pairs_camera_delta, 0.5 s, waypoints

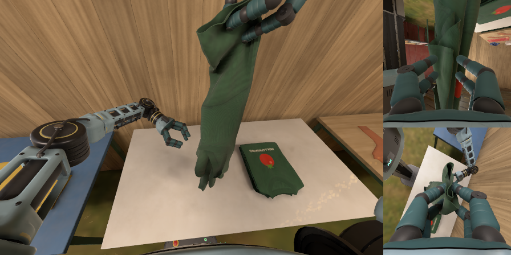R 72 -150 184, -50 54 68, -42 -83 36, 0, tips 19 -1 131, 19 11 132, -19 8 132, -19 -8 132. L -38 54 547, 76 64 -10, 58 -60 54, 33, tips 19 24 131, 19 -25 131, -19 -25 131, -19 25 131. Base. Head -5 48. Camera 838, 0 -67 -74

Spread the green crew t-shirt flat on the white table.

R: position x=+1 y=+0 z=-1 rotation rx=+0.1 ry=+0.0 rz=-0.1 grip=+1 thumb thumb_x=+0 thumb_y=+30 thumb_z=-22 index index_x=+0 index_y=-45 index_z=-36 middle middle_x=+0 middle_y=-43 middle_z=-37 ring ring_x=+0 ring_y=+43 ring_z=-37 | L: position x=+26 y=+1 z=+2 rotation rx=-0.2 ry=+5.0 rz=+4.8 grip=-4 thumb thumb_x=+0 thumb_y=-1 thumb_z=+0 index index_x=+0 index_y=+2 index_z=+0 middle middle_x=+0 middle_y=+2 middle_z=+0 ring ring_x=+0 ring_y=-2 ring_z=+0 | base forward=+0 left=+0 turn_left=+0.0
